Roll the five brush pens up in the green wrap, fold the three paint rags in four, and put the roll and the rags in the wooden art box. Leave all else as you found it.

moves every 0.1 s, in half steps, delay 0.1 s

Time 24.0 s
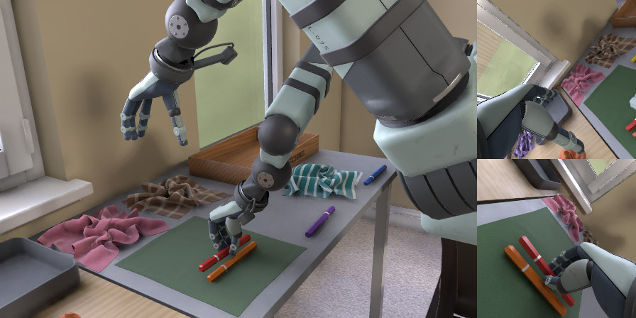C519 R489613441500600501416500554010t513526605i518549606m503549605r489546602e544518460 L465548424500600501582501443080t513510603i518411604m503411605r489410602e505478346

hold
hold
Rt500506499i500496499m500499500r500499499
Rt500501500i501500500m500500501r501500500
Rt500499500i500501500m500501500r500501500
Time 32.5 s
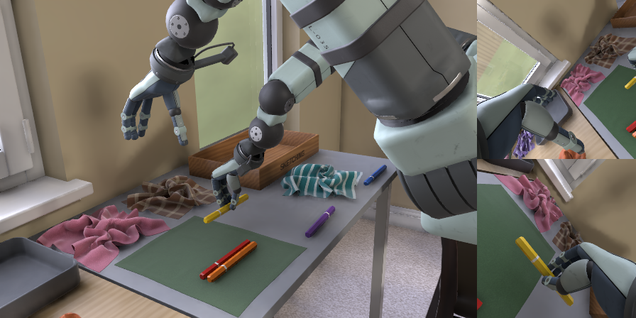C519 R489604469500600500417500556010t513525605i518547606m503548605r490545603e557512478 L466548424500600501582501443080t513510603i518411604m503411605r489410602e505478346

R493510406
R493512410
R494514424
R494514444
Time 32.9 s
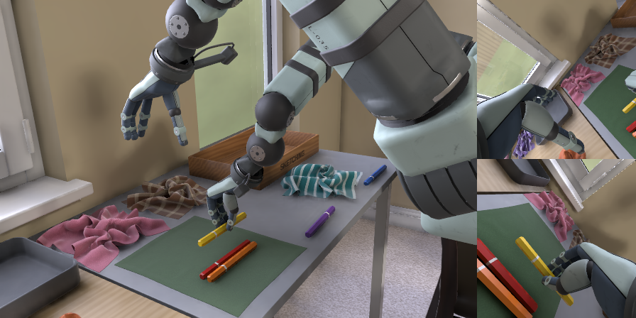C519 R487607450500600501416500555010t513525605i518547606m503548605r490545603e548514466 L465548423500600501582501443080t513510603i518411604m503411605r489410602e505478346

R495514464
R495514480r500496498
R498514488
R498514492
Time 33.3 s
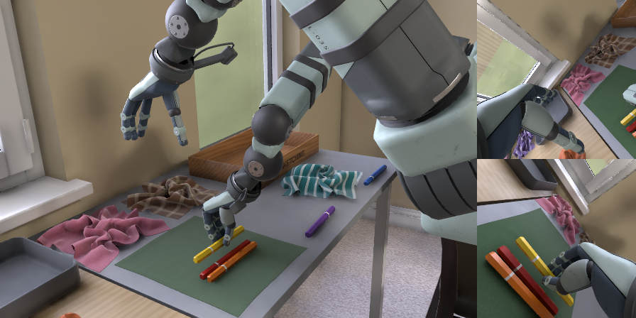C519 R486610445500600501416500555010t513525605i518547606m503547605r489545602e546517462 L465548424500600501582501443080t513510603i518411604m503411605r489410602e505478346

R500512494
R502508496
R502504498
hold
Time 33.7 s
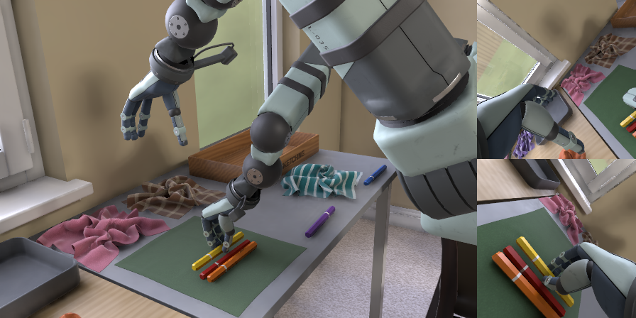C519 R486613443501600500416500555010t514525605i518547606m503547605r489545602e544519461 L465549424500600501582501443080t513510603i518411604m503411605r489410602e505478346

hold
hold
Rt500507499i499496499m500499500r500499499
Rt500501500i500499500m500499500r500499500
Rt500499500i500501500m500501500r500501500
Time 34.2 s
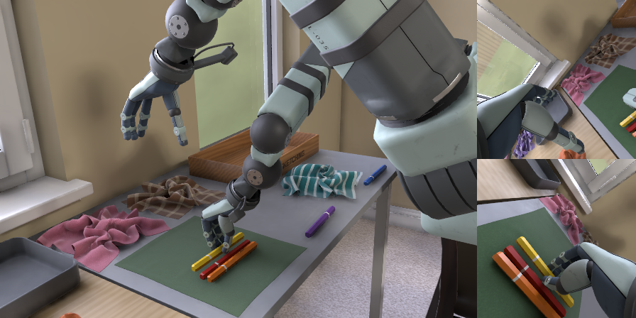C519 R485613443500600500416500555011t514524605i518548606m503547605r489545602e544519461 L465548424500600501582501443080t513510603i518411604m503411605r489410602e505478346

hold
Rt500499500i500501500m500502500r500502500
Ri500501500m500502500r500502500
Rt500495499i500505499m500506500r500505500
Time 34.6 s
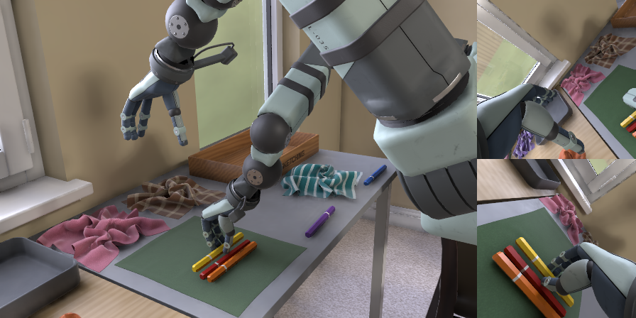C519 R485613443500600500416500555014t514523605i518549606m503549605r489546602e544519461 L465548424500600501582501443080t513510603i518411604m503411605r489410602e505478346

Rt499493499i500511499m500509500r500509500
Rt499495499m500509500r501508500
Rt499499500i499507500r501508500
Rr500506500
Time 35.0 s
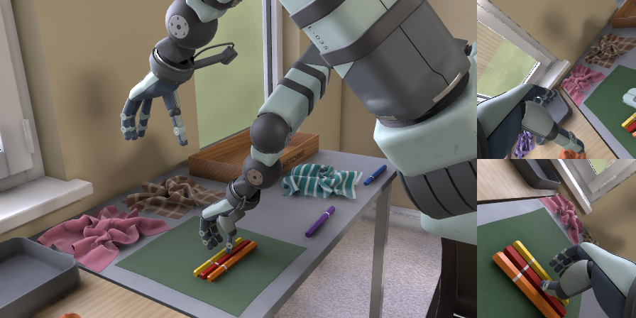C519 R485613443500600500416500555029t513517604i518559605m503558605r490555602e544519461 L465548424500600501582501443080t513510603i518411604m503411605r489410602e505478346

hold
Rt500501500
Rt500501500r500501500
hold
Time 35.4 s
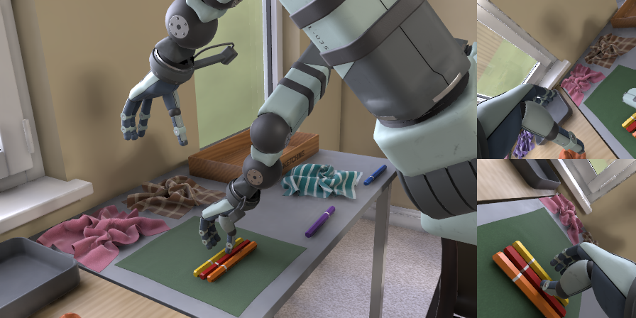C519 R485613443500600500416500555029t513518604i517560606m503559605r489560602e544519461 L465548424500600501582501443080t513510603i518411604m503411605r489410602e505478346

hold
R504492502m500501501r500501500
R508482504t500499500i500501500
R514476508r500501500
R522476511m500501500r500501500
